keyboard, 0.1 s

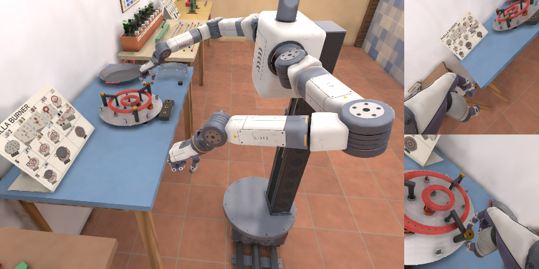R -319 705 1361, 0 100 0, -99 0 11, 15, tips 9 26 124, 23 67 125, 6 45 69, -10 42 61, -22 41 55. L -57 596 570, 0 100 1, 95 0 -31, 25, tips 15 -27 124, 24 -67 126, 7 -67 126, -10 -40 66, -21 -40 60. Base. Camera 819, 0 63 78, 100 1 0

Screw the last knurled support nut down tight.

R> x10 thumb 2 2 0 index 0 -2 0 L> x1
